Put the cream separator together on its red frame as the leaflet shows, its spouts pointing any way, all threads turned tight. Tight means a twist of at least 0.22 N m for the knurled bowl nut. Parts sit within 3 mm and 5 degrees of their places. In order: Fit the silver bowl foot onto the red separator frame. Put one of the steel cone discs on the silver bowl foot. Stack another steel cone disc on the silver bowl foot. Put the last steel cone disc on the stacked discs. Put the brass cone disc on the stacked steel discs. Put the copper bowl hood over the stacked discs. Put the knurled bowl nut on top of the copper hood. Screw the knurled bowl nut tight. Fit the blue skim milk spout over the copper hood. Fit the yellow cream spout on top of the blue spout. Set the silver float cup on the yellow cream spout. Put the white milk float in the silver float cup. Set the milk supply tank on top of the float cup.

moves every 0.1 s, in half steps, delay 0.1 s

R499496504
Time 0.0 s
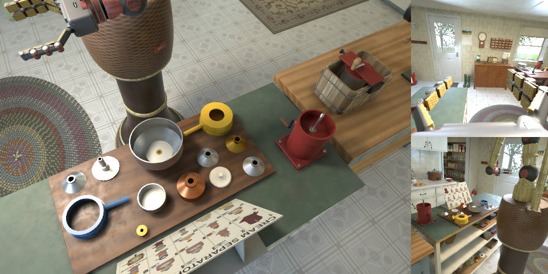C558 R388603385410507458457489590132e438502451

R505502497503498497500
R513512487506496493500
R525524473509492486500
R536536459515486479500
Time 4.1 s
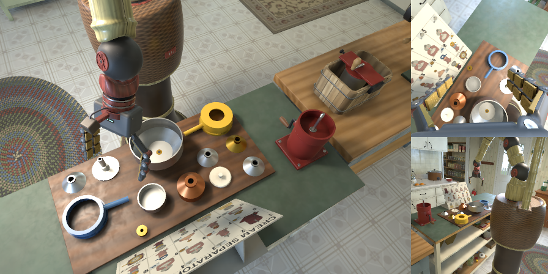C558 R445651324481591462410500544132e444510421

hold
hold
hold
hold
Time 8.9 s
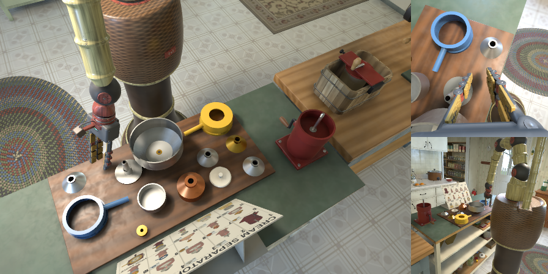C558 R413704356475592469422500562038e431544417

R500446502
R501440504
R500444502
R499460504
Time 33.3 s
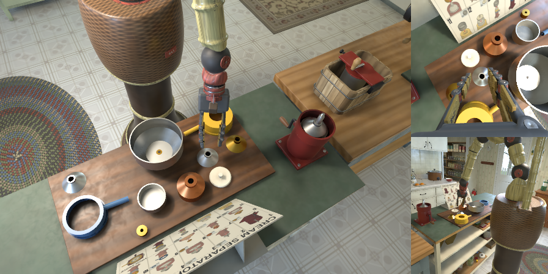C558 R503697369499592460400500503044e479538431

R494538501
hold
R499498504
hold
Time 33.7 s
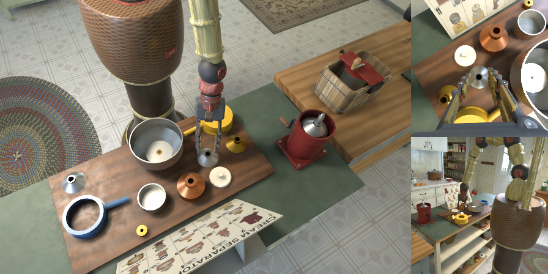C558 R503702369499592460400500503044e479543430

hold
hold
hold
hold
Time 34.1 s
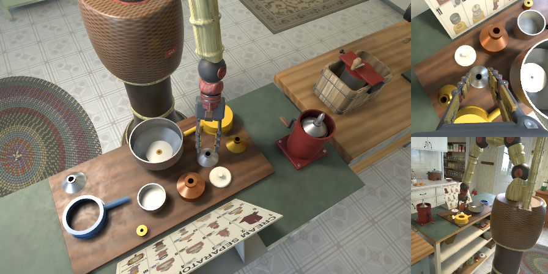C558 R503702369499592460400500503044e479543430

R499496504
hold
hold
hold
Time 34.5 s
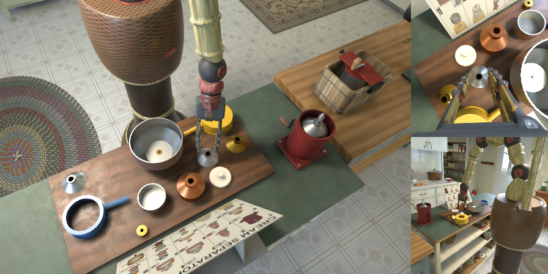C558 R503702369499592460400500503044e479543430

R500516502
R501532502
R501536504
R500528502
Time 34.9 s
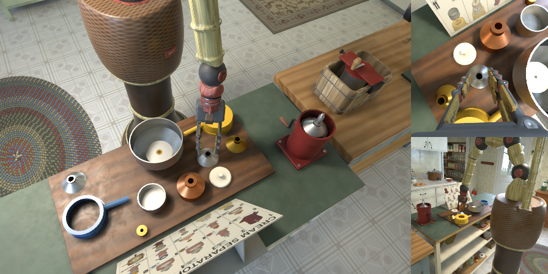C558 R503708369499592460400500503044e481548429

R497516503
hold
hold
hold
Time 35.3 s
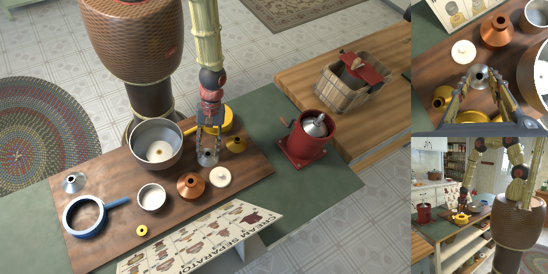C558 R503710370499592460400500503044e480550429

R500498502498500500460
R500498502500500500460
R498496501500500500460
R498496501
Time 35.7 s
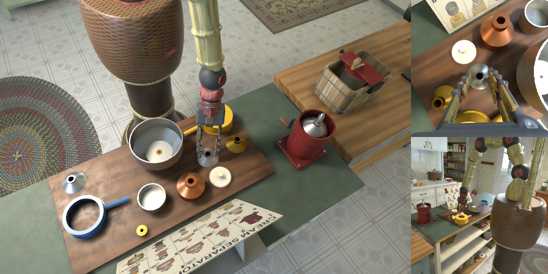C558 R503710370499591460400500503040e481550429

R498496501500500500460
R500496502500500500463
hold
hold
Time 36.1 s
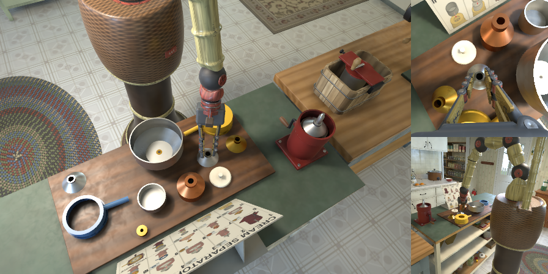C558 R503710370499592460400500503025e481550429

hold
hold
R497494503
R500476502
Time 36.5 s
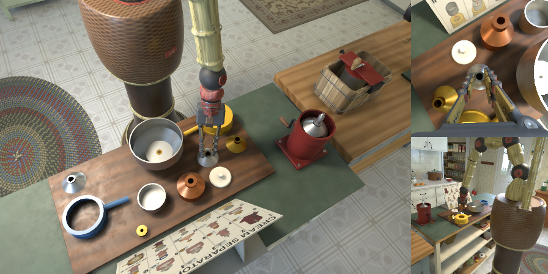C558 R503710370499592460400500503025e481550429

R501452502500498500500
R514424503500496500500
R525406506500494500500
R543400508500490500500
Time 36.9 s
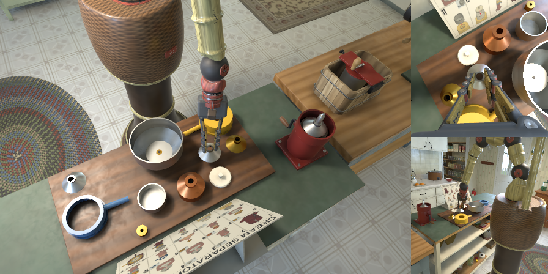C558 R507695370500591459400500500025e480537432

R557404511500488500500
R567410512500486502500
R573418511502484500500
R579424512502482500500
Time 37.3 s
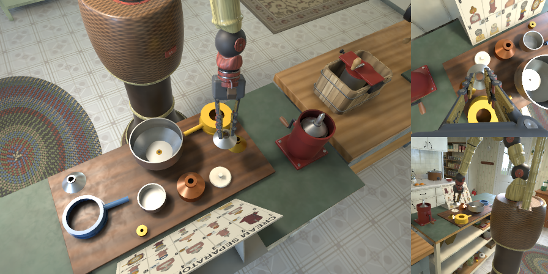C558 R521676372504591460400500490025e484521437

R583426513500480500500
R587430516500480500500
R589436517500480498500
R593442516500480498500
